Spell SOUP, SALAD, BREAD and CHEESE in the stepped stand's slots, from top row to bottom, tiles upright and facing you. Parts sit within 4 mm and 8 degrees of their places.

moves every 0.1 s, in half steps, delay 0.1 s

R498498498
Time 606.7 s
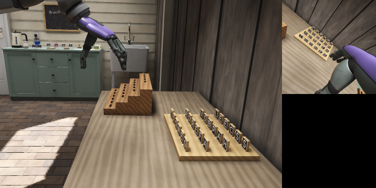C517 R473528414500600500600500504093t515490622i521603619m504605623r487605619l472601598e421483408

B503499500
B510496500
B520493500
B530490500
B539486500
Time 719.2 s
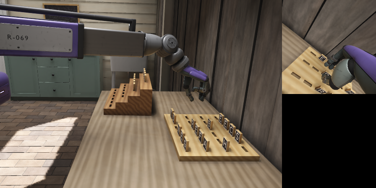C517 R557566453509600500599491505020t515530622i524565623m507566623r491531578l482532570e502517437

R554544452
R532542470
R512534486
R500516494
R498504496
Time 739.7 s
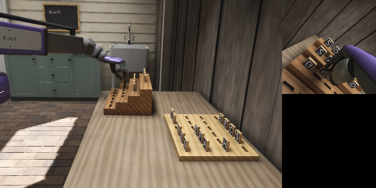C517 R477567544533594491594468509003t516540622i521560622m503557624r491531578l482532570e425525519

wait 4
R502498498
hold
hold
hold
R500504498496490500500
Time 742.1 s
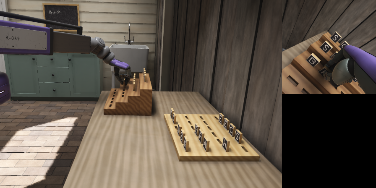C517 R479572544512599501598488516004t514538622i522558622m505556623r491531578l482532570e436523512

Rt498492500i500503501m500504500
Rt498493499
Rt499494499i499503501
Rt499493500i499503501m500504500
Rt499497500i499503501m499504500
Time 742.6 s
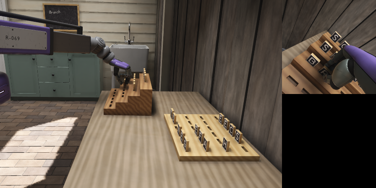C517 R479572544512599501598488516016t512530622i521562623m505561623r491531578l482532570e436523512

Rt499500500
Rt500502500
Ri500501500
hold
hold
R500482498t504499500i503501500m502502500
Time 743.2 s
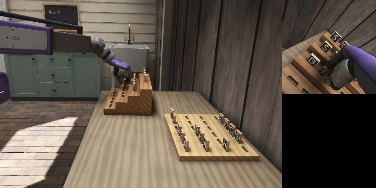C517 R479572544512599501598488516019t511530622i521564623m504564623r491531578l482532570e436523512

R502462496
R508436490i502501500
R520420482
R538420466
R558432450
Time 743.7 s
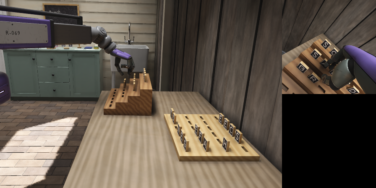C517 R485554538512599501598488516021t515529622i524565623m506566623r491531578l482532570e440509508

R572450438
R578468432500502500500
R580482430
R582492430500504500500
R582498430
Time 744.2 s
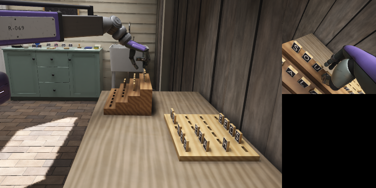C517 R505548522512599501598489514021t515529622i524565623m506566623r491531578l482532570e457502493

R580502430500504498500
R582504428500504498500
R582504428500504500500
R580504430502506500500
R582504430502506500500
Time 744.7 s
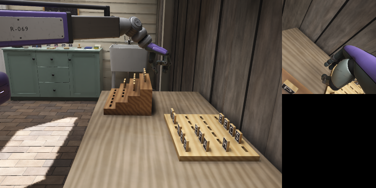C517 R527550504511599501599489511021t515529622i524565623m506566623r491531578l482532570e476503479

R582504430500504500500
R580502430500504500500
R580502428500504500500
R582504428500504500500
R582506428500504498500
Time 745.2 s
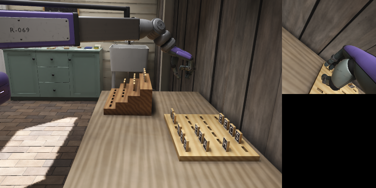C517 R550551485510599501599490507021t515529622i524565623m506566623r491531578l482532570e497504464

R580508430500504498500
R578516430500504500500
R576526432500504500500
R572538436
R566552442
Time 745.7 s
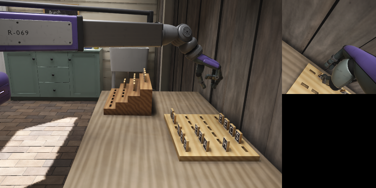C517 R573560465510599501599490504021t515529622i524565623m506566623r491531578l482532570e516510450

R552566454
R534574468
R518562480
R506542492
R498518496
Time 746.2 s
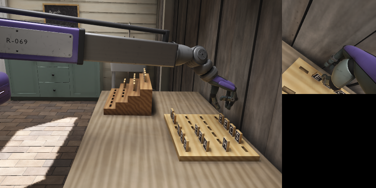C517 R581575459510599500599490504021t515529622i524565623m506566623r491531578l482532570e525525444

R498504498
R498498498
hold
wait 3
R496496498
hold
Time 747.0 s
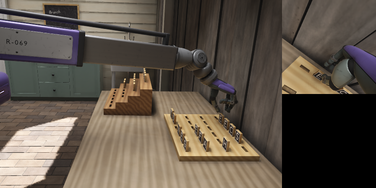C517 R580576459510599500599490504021t515529622i524565623m506566623r491531578l482532570e525526444

hold
hold
R498512500
R498528500
R498528498
R498520498
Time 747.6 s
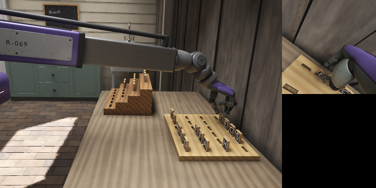C517 R580581459510599500599490504021t515529622i524565623m506566623r491531578l482532570e524530444

R498508498
hold
hold
Rt500507501i498495499m498497500
hold
Rt500508500i498496499m498496500
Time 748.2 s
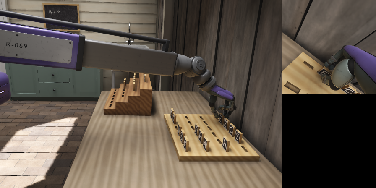C517 R580582459510599500599490504016t515533622i523563623m505564623r491531578l482532570e524531444

Rt501506499i499497499m499496500
Ri499497499
Ri500497499m500496500
Rt500504499i500497499
Rt500507498i500497499m501496500
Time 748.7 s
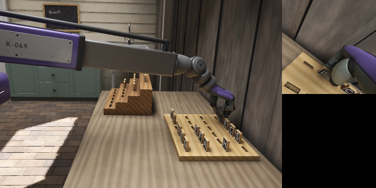C517 R580582459510599500599490504006t516538622i521559622m503559623r491531578l482532570e524531444

Rt500509498
Rt500511497
Rt500511496m500495499
hold
R500496498
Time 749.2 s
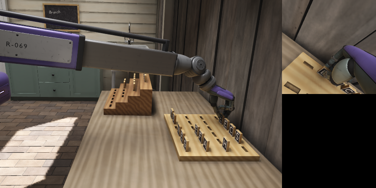C517 R580582459510599500599490504004t515540622i521560622m504559625r491531578l482532570e524531444

R500482498
R498460498
R490430504
R480410510
R462408524
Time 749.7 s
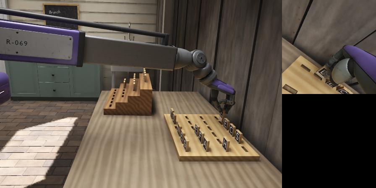C517 R578569460511599500599489504004t516541622i521560622m504559625r491531578l482532570e523520445

R444416538
R430430546498500498500
R420444552498500496500
R414456558498500496500
R410466560498498496500
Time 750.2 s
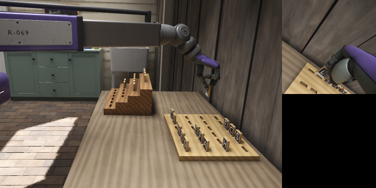C517 R562553472513599499599487504004t516541622i521560622m504559625r491531578l482532570e504505456

R410474560498498494500
R410478562498500494500
R408480564498500494500
R408482562496498494500
R408482562496498492500
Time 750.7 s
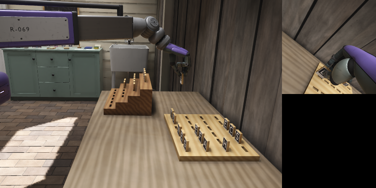C517 R535546491519598496598481505004t516541622i521560622m504559625r491531578l482532570e479502471

R408482562496498492500
R408482562496498492500
R408482562496500494500
R408482562498500494500
R410484562498498494500
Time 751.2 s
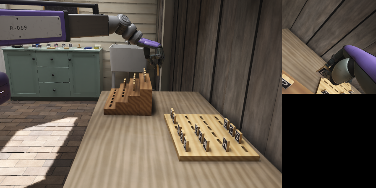C517 R513542507526596493596474507004t516541622i521560622m504559625r491531578l482532570e455501486

R408488562498498494500
R408494562498498494500
R410508562498500496500
R414522560498500498500
R424546552498500498500
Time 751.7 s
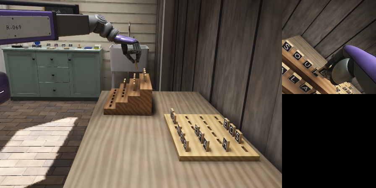C517 R488541524532594491595469508004t516541622i521560622m504559625r491531578l482532570e433504501

R438570542
R464586524
R484590510
R496574500
R498550498
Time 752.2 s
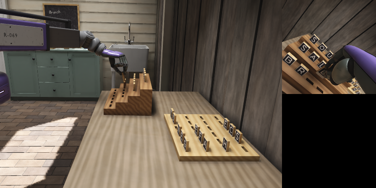C517 R477562532533594491594468508004t516541622i521560622m504559625r491531578l482532570e425522507

R500522498500498500500
R500506498
hold
hold
hold
hold
